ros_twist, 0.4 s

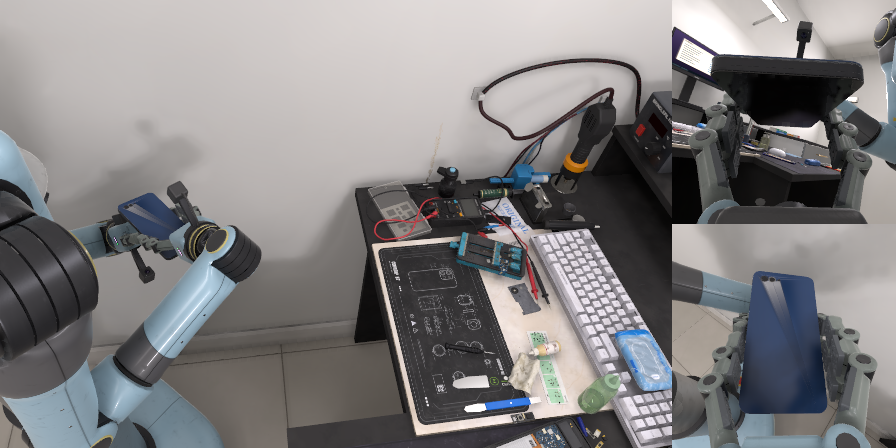R 303 -18 889, 8 88 -48, 99 -10 -2, 71. L 304 0 871, 10 -76 64, -97 8 24, 74. Camera -21 -603 1656, 53 35 -77, 60 -80 5

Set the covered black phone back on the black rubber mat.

right_twist: {linear: {x: 0.000, y: 0.000, z: 0.000}, angular: {x: 0.00, y: 0.00, z: 0.00}}
right_gripper: {position: 0.058}
left_twist: {linear: {x: 0.000, y: 0.000, z: 0.000}, angular: {x: 0.00, y: 0.00, z: 0.00}}
left_gripper: {position: 0.098}
